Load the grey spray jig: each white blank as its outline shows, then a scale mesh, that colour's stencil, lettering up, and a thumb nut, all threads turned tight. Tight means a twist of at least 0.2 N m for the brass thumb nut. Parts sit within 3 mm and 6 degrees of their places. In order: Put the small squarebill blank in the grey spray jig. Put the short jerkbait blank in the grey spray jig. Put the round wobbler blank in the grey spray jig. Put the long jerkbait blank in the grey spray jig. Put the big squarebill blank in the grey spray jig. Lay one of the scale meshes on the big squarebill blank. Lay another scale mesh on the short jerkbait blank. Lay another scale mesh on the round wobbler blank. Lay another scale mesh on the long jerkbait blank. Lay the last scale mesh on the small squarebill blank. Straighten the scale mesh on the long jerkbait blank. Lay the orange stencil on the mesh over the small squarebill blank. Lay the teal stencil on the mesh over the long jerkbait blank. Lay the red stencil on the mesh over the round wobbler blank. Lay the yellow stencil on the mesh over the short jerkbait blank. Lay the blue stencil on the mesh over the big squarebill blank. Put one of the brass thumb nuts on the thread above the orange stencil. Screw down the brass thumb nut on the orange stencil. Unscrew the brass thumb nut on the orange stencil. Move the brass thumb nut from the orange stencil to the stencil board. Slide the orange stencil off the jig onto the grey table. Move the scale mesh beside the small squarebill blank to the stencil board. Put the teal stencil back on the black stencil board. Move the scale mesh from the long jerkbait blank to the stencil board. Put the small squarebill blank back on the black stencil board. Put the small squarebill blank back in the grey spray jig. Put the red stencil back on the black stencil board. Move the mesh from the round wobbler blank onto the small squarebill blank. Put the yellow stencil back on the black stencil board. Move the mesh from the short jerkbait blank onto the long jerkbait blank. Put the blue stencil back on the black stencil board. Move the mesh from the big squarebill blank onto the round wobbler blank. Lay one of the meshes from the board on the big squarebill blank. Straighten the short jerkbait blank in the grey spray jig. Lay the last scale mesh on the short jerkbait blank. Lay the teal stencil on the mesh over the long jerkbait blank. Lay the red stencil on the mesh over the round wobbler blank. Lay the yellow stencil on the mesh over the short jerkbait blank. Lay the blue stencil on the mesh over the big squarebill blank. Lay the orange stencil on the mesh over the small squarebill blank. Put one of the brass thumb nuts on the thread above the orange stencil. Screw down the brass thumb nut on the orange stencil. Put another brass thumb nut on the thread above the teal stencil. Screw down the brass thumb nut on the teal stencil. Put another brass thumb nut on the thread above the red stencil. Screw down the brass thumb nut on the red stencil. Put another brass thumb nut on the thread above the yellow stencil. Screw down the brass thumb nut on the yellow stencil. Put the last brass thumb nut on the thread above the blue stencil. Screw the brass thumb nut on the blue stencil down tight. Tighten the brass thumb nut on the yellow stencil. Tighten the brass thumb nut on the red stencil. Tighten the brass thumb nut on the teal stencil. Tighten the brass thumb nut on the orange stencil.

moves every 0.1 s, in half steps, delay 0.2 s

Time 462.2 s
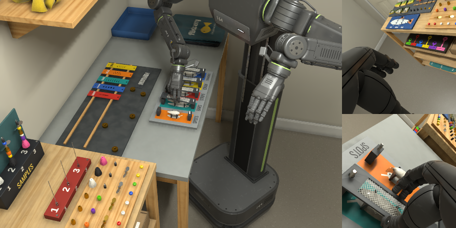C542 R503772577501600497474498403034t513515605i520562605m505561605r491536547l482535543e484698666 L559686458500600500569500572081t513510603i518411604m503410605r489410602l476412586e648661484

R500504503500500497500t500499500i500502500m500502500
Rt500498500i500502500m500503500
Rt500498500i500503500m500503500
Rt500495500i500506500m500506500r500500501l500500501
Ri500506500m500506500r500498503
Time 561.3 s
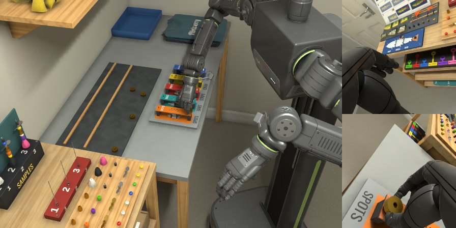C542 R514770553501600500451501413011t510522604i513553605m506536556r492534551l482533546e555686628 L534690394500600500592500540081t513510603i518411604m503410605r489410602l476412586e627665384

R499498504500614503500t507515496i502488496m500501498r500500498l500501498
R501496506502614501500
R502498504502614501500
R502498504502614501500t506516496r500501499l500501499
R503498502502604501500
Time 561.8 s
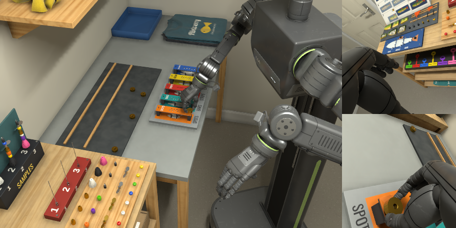C542 R513770553501600499403500475011t512521604i513552605m506537553r492534548l482534543e582707617 L535690394500600500592500540081t513510603i518411604m503410605r489410602l476412586e627665384

R503498500502590501500t505515496
R503498500500564500500t502507499i501494499e543556398
Rt499499500i500499500r500499501l500499500
R500498500500498500500t499498500i500500499
R500500500502460501500t500497500i500500499
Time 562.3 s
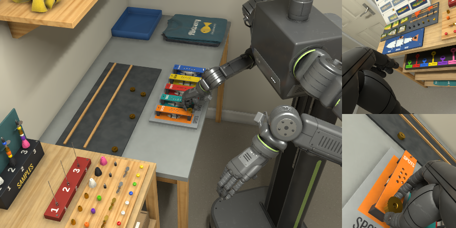C542 R514770554500600499405500532012t512521604i513554606m506537553r492534548l482534543e596723594 L535690394500600500592500540081t513510603i518411604m503410605r489410602l476412586e627665384

R500500500502420501500t500497500i500501500
R502500501502388501500t500496500i500503500
R502500501500368500500t500496500i500508500m500499504r500500503l501499502e376368659
R503500500498358499500i500507500m500499506l501499504
R502498501498366499500t501499500m500499507r500499503
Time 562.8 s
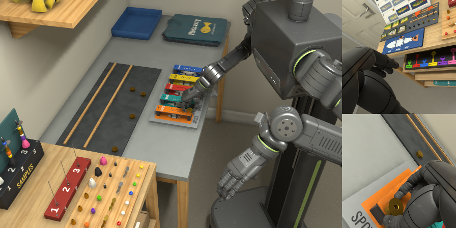C542 R514770553499600500403499474019t512517604i513558605m506537554r492533549l482533543e585710615 L535690394500600500592500540081t513510603i518411604m503410605r489410602l476412586e627665384

R501496506498380499500m500500505r500501503
R500496510498394499500m500500503r500501503l500501503
R499496512500402500500m500501502r500501503
R498496513500406500500
R498496506499404502500l500500502
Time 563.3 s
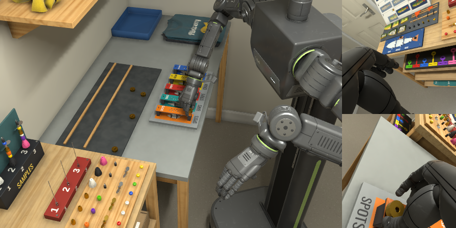C542 R514770553500600501460501408022t513516604i513563605m506536561r492534554l482533548e553685627 L534690394500600500592500540081t513510603i518411604m503410605r489410602l476412586e627665384

R500496500497392500500t500504500i500496500
R502496497496376499500
R504494495497376498500t500504500i500496500
R501494496497390498500t500504500i500496500
R501496498498438499500i500496500
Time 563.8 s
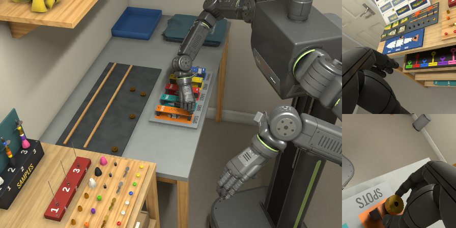C542 R514770554499600500538501408017t513519604i513559605m506537562r492534555l482533550e544689622 L534690394500600500592500540081t513510603i518411604m503410605r489410602l476412586e627665384

R500498500500494500500t500503500i500496500
R502500501500546500500t500501500i500499500
R502500501500580500500t500506499i501494499m500500499r499500499l500500499
R502500501500600500500t501512497i502489497m500500497r499500497l500500498
R502500501500608500500t501513496i502488496
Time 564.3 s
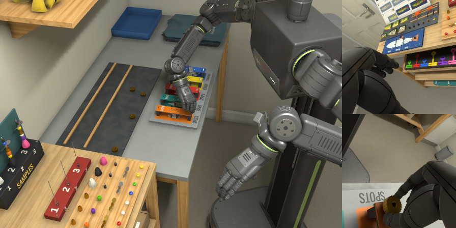C542 R514770553500600500541500409013t513521604i513556605m506537562r492534555l482533550e543689622 L535690394500600500592500540081t513510603i518411604m503410605r489410602l476412586e627665384

R502500501500608500500t503515496i502486495m500500497l501500498
R503498500498604499500m500500497r500500498l501501498e539482521
R504498498496600499500t503513497r500500498e559512514
R504498495494600501500i501486496m500500497r500500498l500500498
R502498497496604502500e619576490
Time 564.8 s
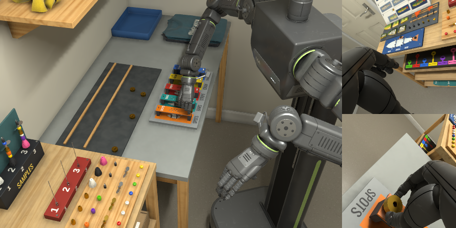C542 R514770553501600501466501406010t511523604i514554605m506537557r491534551l482534547e552684627 L534690394500600500592500540081t513510603i518411604m503410605r489410602l476412586e627665384

R500498500498610503500t506515496i501488497m500500498r500500498l500500498
R499498504500614503500i502490497m500500498r500501498
R498498506503616502500
R501498506502614501500t507515496i501491497m500501498r500501498l500501498
R500498503502614501500e616612362
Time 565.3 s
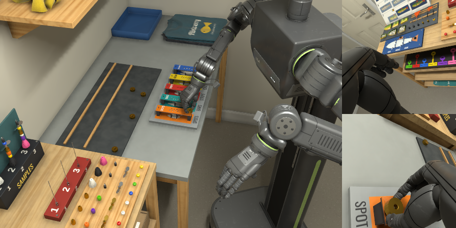C542 R514770553501600499410500456011t510522604i513553605m506537554r492534549l482534545e579704620 L535690394500600500592500540081t513510603i518411604m503410605r489410602l476412586e627665384

R500498503502606501500t506514496r500501499
R502498501502594501500t505515496i502489496r500501499
R502498501502570501500i502488496
R500498500500542500500
hold
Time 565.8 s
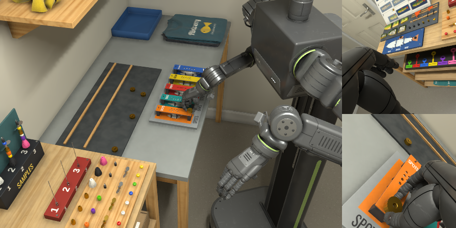C542 R514770554500600499403500526011t513523604i513554605m506538553r492536547l482535543e597723594 L535690394500600500592500540081t513510603i518411604m503410605r489410602l476412586e627665384

hold
R500498500
hold
Rt503512497i502490497
Rt501505499i501496499
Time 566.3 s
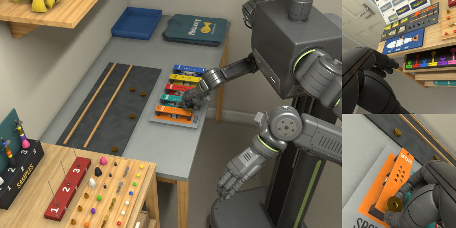C542 R514770554500600499406500534011t513522604i513554605m506538553r492536547l482535543e598724590 L535690394500600500592500540081t513510603i518411604m503410605r489410602l476412586e627665384

R500498500499498502500t500499500i500501500
R500500500500474500500t500499500
R500500500500444500500t501498500i500502500
R500500500503408500500t501498500i500502500e441428635
R500500500500380500500t500495500i500505500m500500501r500500501l500500501
R502500501500364500500i500506500m500499504r500500503
R503500500498358499500m500498506r500499503l501498504
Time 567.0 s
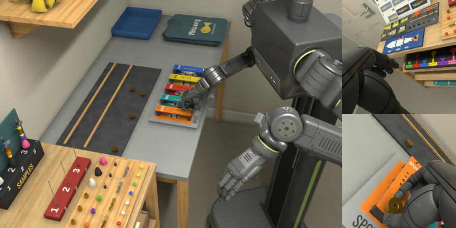C542 R514770553500600500400500498016t513520604i513557605m506538553r492536547l482535543e590714608 L535690393500600500592500540081t513510603i518411604m503410605r489410602l476412586e627665384

R503498502498368499500m500499506r500498505l500499503
R502498507498384499500m499500505r500500503l501498503
R499498512500396500500m499500504r500500503l501499502
R497498515500404500500r500500503l501499502
R496496512500406500500r500500502
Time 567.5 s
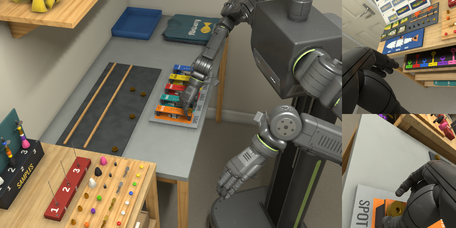C542 R514770552500600500445500416022t513516604i513563605m505537560r492534552l482533547e556687627 L534690394500600500592500540081t513510603i518411604m503410605r489410602l476412586e627665384

R499496504497402500500t500503500i500498500r500499502l500500502
R503494500497386500500t500505500i500496500
R504496495496372499500
R502494497497378498500t500504500i500496500
R501496498498400499500t500504500i500496500
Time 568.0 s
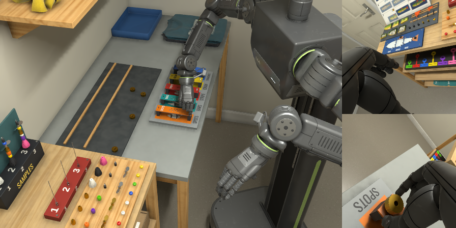C542 R514770554499600501517501401017t513519604i513561605m505536562r492534555l482532550e545688623 L535690394500600500592500540081t513510603i518411604m503410605r489410602l476412586e627665384

R501496498498454499500t500504500i500496500
R503498500500510500500t499500500i500498500
R503500500501560498500t500504499i500497499
R502500501501590498500t500509498i501493498m500500498r500500498l500501498
R502500501500604500500t501512497i501491497m500500497l501500498
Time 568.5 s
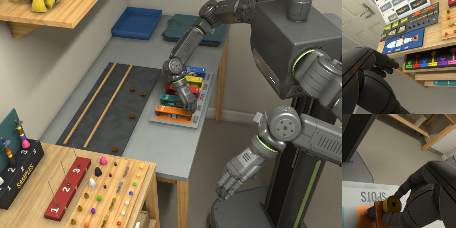C542 R514770553500600499555500417013t513521605i513556605m505536562r492533555l482532550e543691620 L534690394500600500592500540081t513510603i518411604m503410605r489410602l476412586e627665384

R500500503500608500500t502513496i501490497r500500497l501500498
R502500501499608502500t503513496i501489497m500500497l501500498
R501498498497606500500r500500498e547492520
R504498495496606499500m500500497r500500498l500500498
R502498494494608501500r500500498l500500498e610564499
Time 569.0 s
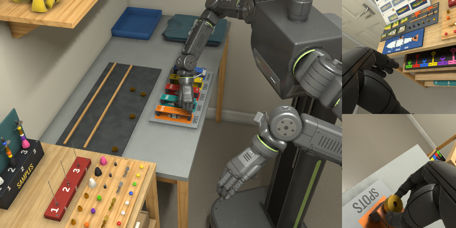C542 R514770554500600502483502401009t512524604i513555605m505536558r492533552l483533547e550684627 L535690394500600500592500540081t513510603i518411604m503410605r489410602l476412586e627665384

R500496497498610503500
R498496503499614504500t506515497i501492498m501500498r500500498l500501498
R498496506502616504500i501493498m501500498
R500498507503616502500t507516497r500501498
R501498506502614501500t506516496m500501498l500501499
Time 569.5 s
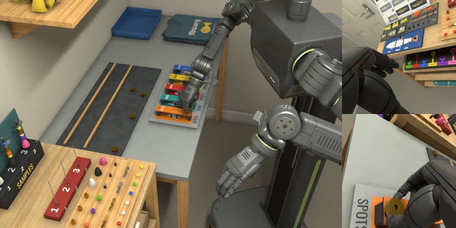C542 R514770553501600498419500442011t509521604i513552604m505536555r492533550l482533544e577702622 L534690395500600500592500540081t513510603i518411604m503410605r489410602l476412586e627665384

R500498503502612501500t506515496
R500498503502600501500
R502498501501584498500t504511497i501492498r500501499
R500498500500556500500t501504499i500497499r500501500
R499498502499526502500t499499500i500500499r500500501
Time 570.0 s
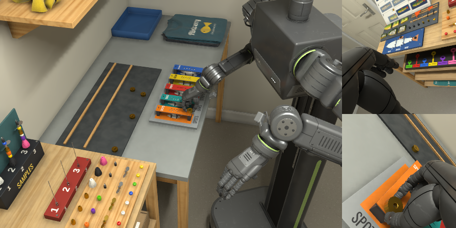C542 R514770554500600499401500516011t512523604i513554605m506537553r492534548l482535543e598722593 L535690394500600500592500540081t513510603i518411604m503410605r489410602l476412586e627665384

R499500502500486500500t499498500i500501500r500499501
R500500503503448500500t500498500i500501500r500499500
R500500503503410500500t500498500i500502500e445432636
R500500503502380501500t500495500i500505500m500499501r500500501l500499501
R500500500499362502500t501495500i500506500m500499505l500499503
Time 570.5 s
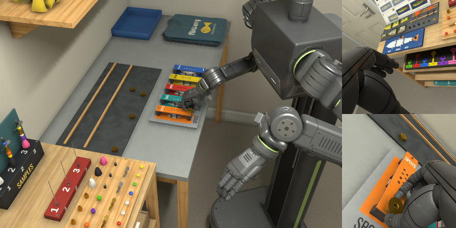C542 R514770553500600500401500515014t511520604i513556605m506537553r492534548l482535543e596720599 L535690393500600500592500540081t513510603i518411604m503410605r489410602l476412586e627665384

R501500498498358499500t501496500m500499507r499501504
R502498501498368499500t501498500m500500507r499500504l500499505
R502498507498382499500t501500500
R502498511500394500500m499501503
R498498516500400500500r500500502
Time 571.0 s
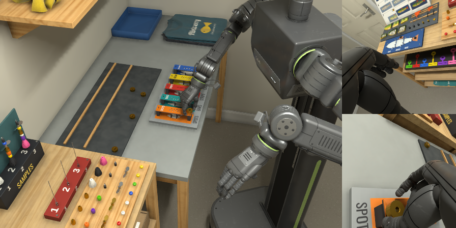C542 R514770552500600500433500426022t512515604i513562605m506536560r491534552l482533548e563692626 L535690394500600500592500540081t513510603i518411604m503410605r489410602l476412586e627665384

R498496513500402500500l501500501
R499496504497396500500t500504500i500497500r500500502
R501496498496380499500t500505500
R504496495497372498500i500496500
R502494497497380498500t500504500i500497500
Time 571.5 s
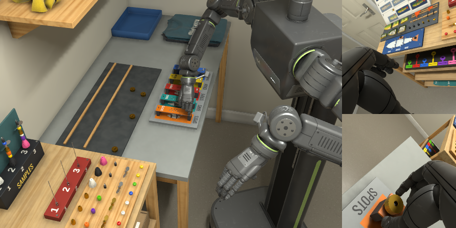C542 R514770554499600501502501400020t513517604i513562605m505537562r491534555l482533550e547686625 L534690394500600500592500540081t513510603i518411604m503410605r489410602l476412586e627665384

R501494498498410499500t500504500i500497500
R501496498500466500500i500497500
R503498500500522500500t500499500i500497500
R504500501500566500500i499497500
R502500501500592500500t500503499i499500500
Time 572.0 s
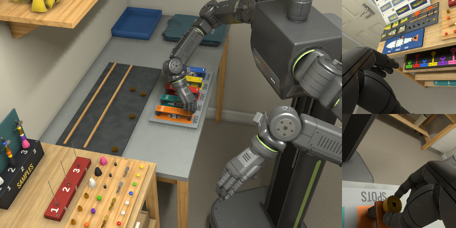C542 R514770553500600499560500420013t513521605i513557605m505537562r491534555l482533550e542692619 L534690394500600500592500540081t513510603i518411604m503410605r489410602l476412586e627665384

R500500503500604500500t500509498i500496499m500500499r500500499l500500499
R499500502500608500500t501514497i502491498m500500497r500500497l500500498
R500500500498608499500t502516496i502487496
R502498497497606500500t503514497i502486496m500500497l501500498e553500516
R505496494494606501500m500500497r500500498l501501498e587536510
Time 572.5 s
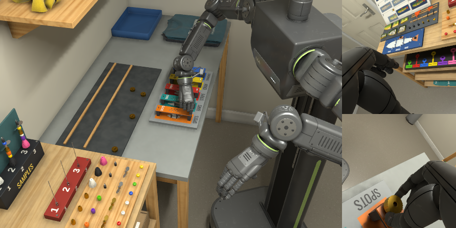C542 R513770554500600502496502400011t511524604i513556605m505537560r491534553l482533549e549685626 L535690394500600500592500540081t513510603i518411604m503410605r489410602l476412586e627665384

R505496494496608502500t504514496r500500498e625576492
R501496498498612503500t507516496i501490497m500500497r500500498l500500498e651604467
R500496503500614503500t510518495r500500498l500500498
R501498506500616503500
R502498504502616501500t511518495i501492497m500500498r500501498l500500498
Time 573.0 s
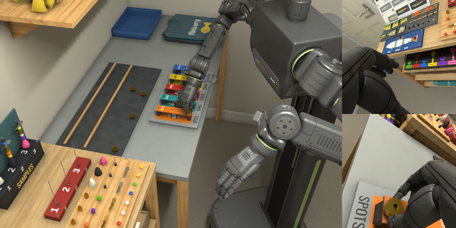C542 R514770553501600499427500431011t506521604i513553604m505537556r492534551l482533546e573699624 L534690395500600500592500540081t513510603i518411604m503410605r489410602l476412586e627665384

R502498501502614501500
R500498500502610501500
R501498498502598501500i502489497m500501498r500501499l500501499
R500498497500578500500e538554377
R500498497500550500500
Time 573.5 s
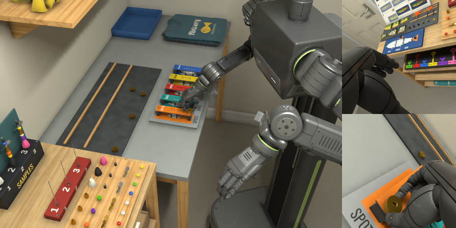C542 R514770554500600499400500506011t511523604i513554604m505537554r492535548l482533544e599721595 L535690394500600500592500540081t513510603i518411604m503410605r489410602l476412586e627665384

hold
hold
hold
hold
R500500500
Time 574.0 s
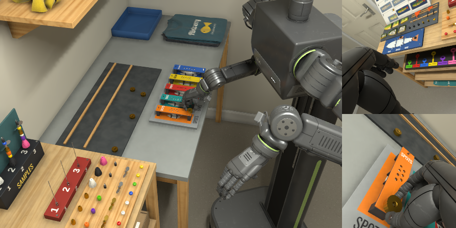C542 R514770554500600499406500534011t511523604i513555605m505538552r492535548l482534543e601725586 L535690394500600500592500540081t513510603i518411604m503410605r489410602l476412586e627665384

hold
hold
hold
hold
R497498498t504508498i501493498
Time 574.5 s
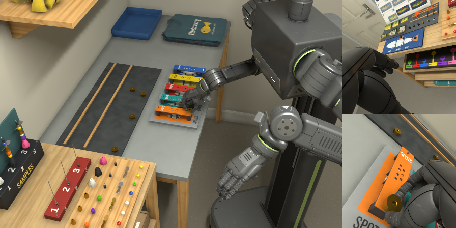C542 R514770554500600499406500534011t512524604i513555605m505538552r492535548l482534543e602725586 L535690394500600500592500540081t513510603i518411604m503410605r489410602l476412586e627665384

R495498496500496500500t500501500i500499500
R495498496500472500500t500499500i500501500
R497498498500442500500t500499500i500502500
R498500499502406501500t501499500i500502500e445434643
R500500500502382501500t501499500i500503500
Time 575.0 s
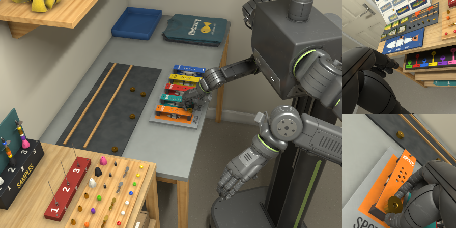C542 R514770553500600499402500520014t511521605i513557605m505538552r492535548l482534543e600723592 L535690394500600500592500540081t513510603i518411604m503410605r489410602l476412586e627665384

R500500500500366500500t501495500i500505500m500499503r500500501l500500501
R503500500498360499500t501495499m500499505r500500503l500499504
R503500502498366499500t501495499i500503500r500499503
R502498507498376499500t500498500i500502500m500500505r500497504
R501498513501388498500m500500505r500498503
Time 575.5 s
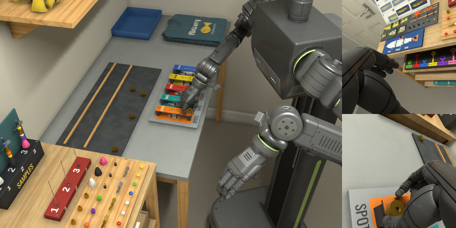C542 R514770551499600499427499432022t513515604i513562605m505537556r492535550l482533546e571698624 L535690394500600500592500540081t513510603i518411604m503410605r489410602l476412586e627665384

R497496518502394501500t500501500r500499503l500500501
R497496515500396500500t500502500i500499500m500500503r500501503l501500503
R499496504497386500500t500505500i500496500
R502496497496372499500
R502494494496376499500t500504500i500496500
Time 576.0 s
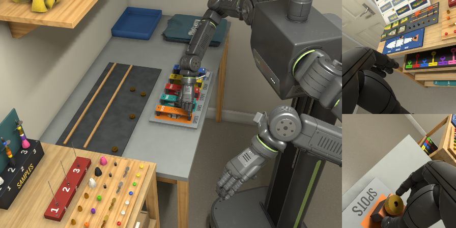C542 R514771554499600502499502400021t513516604i513562605m505537562r492534555l482533549e549686626 L534690394500600500592500540081t513510603i518411604m503410605r489410602l476412586e627665384

R501494496497392498500t500504500i500496500
R501496498498444499500i500496500
R501498498500498500500t500504500i500496500
R502498501500550500500t500501500i500499500
R503498502500582500500t501506499i501494499m500500499r500500499l500500499
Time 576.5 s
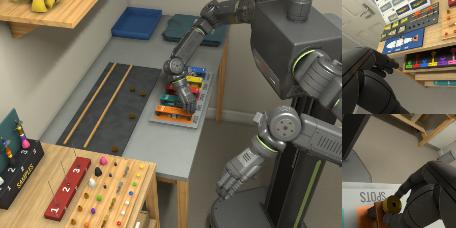C542 R514770553500600499556500417013t513521604i513557605m505537562r492534555l482533550e543693620 L534690394500600500592500540081t513510603i518411604m503410605r489410602l476412586e627665384

R503500502500600500500t501511497i501490497m500500497r500500497l500500498
R502500501500606500500t502514496i502487496
R500500500500606500500m500500497l500500498
R501498498497604500500t502514496i501486496m500500497r500500498l501500498e541486518
R502498497496602499500i501486496r500500498
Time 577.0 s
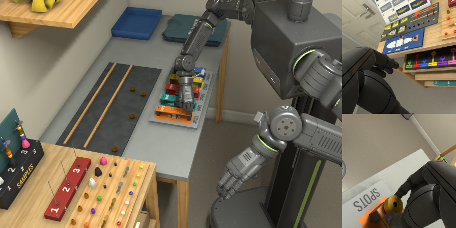C542 R514770554500600502490502400010t512523604i514555605m505537559r492534553l482533548e550685626 L535690394500600500592500540081t513510603i518411604m503410605r489410602l476412586e627665384

R502498497494604501500m500500497r500500498l500500498
R500498497496608502500e626586481
R499498502498612503500t506515496i502489496m500500498r500500498l500500498
R498496506500612503500m500500498r500500498
R500498507502612501500
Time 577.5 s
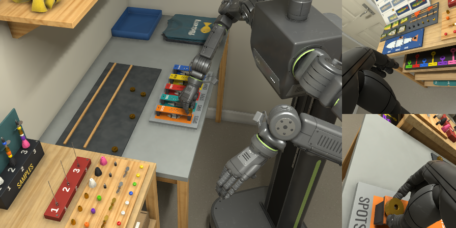C542 R514770553501600499424500435011t508521604i513552604m505537555r492534550l482533545e569696625 L534690394500600500592500540081t513510603i518411604m503410605r489410602l476412586e627665384

R501498506503612500500t506517496i501490497m500501498r500501498l500501499
R500498503503610500500
R502498501501600498500
R500498500500586500500t504514496i502490497
R501500498500560500500t501506499i501495499
